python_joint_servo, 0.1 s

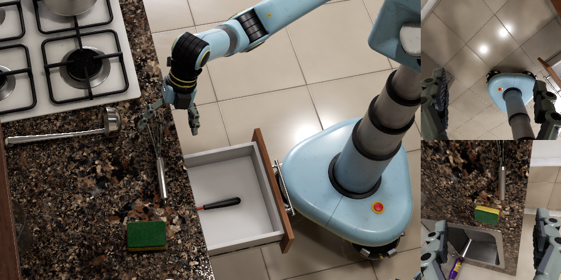R joints 46 33 88 32 -109 -43, 594 -448 630, 41 0 -91, -61 74 -28, 104. L joints 52 0 62 0 -113 0, 614 241 497, 0 0 -100, 0 -100 0, 104. Torso joints 502. Camera 1255 -41 2103, -42 -18 -89, -51 86 6
right.servo_j([0.798, 0.569, 1.536, 0.563, -1.897, -0.758])
right.gripper.move(0.104)
left.servo_j([0.901, 0.000, 1.085, 0.000, -1.967, 0.000])
left.gripper.move(0.104)
torso.move(0.502)

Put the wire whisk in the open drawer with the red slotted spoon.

right.servo_j([0.807, 0.571, 1.541, 0.566, -1.903, -0.756])
left.servo_j([0.906, 0.001, 1.096, 0.000, -1.975, 0.000])
torso.move(0.478)
